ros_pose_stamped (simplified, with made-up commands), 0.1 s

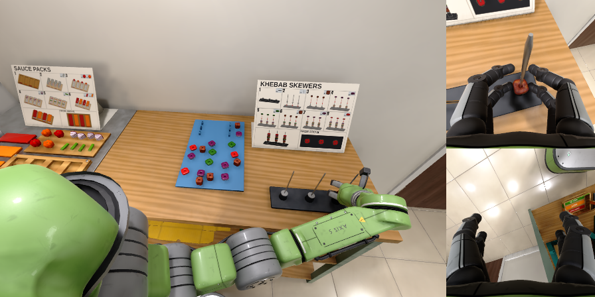R 369 -439 759, 0 0 -100, 0 100 0, 126, tips 18 -74 147, 18 74 147, -18 74 147, -18 -74 147. L 617 -157 930, 70 10 -71, 14 -99 0, 21, tips 18 20 146, 18 -18 145, -18 -20 146, -18 20 146. Base. Head 29 46. Camera 104 36 1510, 61 33 -72, 48 -88 0
right_pose: {position: {x: 0.3690, y: -0.4386, z: 0.7590}, orientation: {x: 0.000, y: -1.000, z: -0.001, w: 0.001}}
right_gripper: {position: 0.1261}
right_thumb: {thumb_x: 0.0184, thumb_y: -0.0738, thumb_z: 0.1467}
right_index: {index_x: 0.0184, index_y: 0.0737, index_z: 0.1467}
right_middle: {middle_x: -0.0184, middle_y: 0.0737, middle_z: 0.1467}
right_ring: {ring_x: -0.0184, ring_y: -0.0737, ring_z: 0.1467}
left_pose: {position: {x: 0.6172, y: -0.1571, z: 0.9301}, orientation: {x: -0.921, y: -0.066, z: -0.383, w: 0.028}}
left_gripper: {position: 0.0215}
left_thumb: {thumb_x: 0.0184, thumb_y: 0.0199, thumb_z: 0.1457}
left_index: {index_x: 0.0184, index_y: -0.0176, index_z: 0.1454}
left_middle: {middle_x: -0.0184, middle_y: -0.0205, middle_z: 0.1461}
left_ring: {ring_x: -0.0184, ring_y: 0.0204, ring_z: 0.1457}
base: {forward: 0.0000, left: 0.0000, turn_left: 0.000}
head: {pan: 0.498, tilt: 0.801}

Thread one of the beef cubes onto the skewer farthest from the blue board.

right_pose: {position: {x: 0.3691, y: -0.4386, z: 0.7590}, orientation: {x: 0.000, y: -1.000, z: 0.000, w: 0.001}}
right_index: {index_x: 0.0184, index_y: 0.0736, index_z: 0.1467}
right_middle: {middle_x: -0.0184, middle_y: 0.0736, middle_z: 0.1467}
left_pose: {position: {x: 0.6165, y: -0.1568, z: 0.9421}, orientation: {x: -0.921, y: -0.066, z: -0.383, w: 0.028}}
left_gripper: {position: 0.0469}
left_thumb: {thumb_x: 0.0184, thumb_y: 0.0317, thumb_z: 0.1462}
left_index: {index_x: 0.0184, index_y: -0.0314, index_z: 0.1466}
left_middle: {middle_x: -0.0184, middle_y: -0.0325, middle_z: 0.1461}
left_ring: {ring_x: -0.0184, ring_y: 0.0325, ring_z: 0.1467}
head: {pan: 0.496, tilt: 0.800}
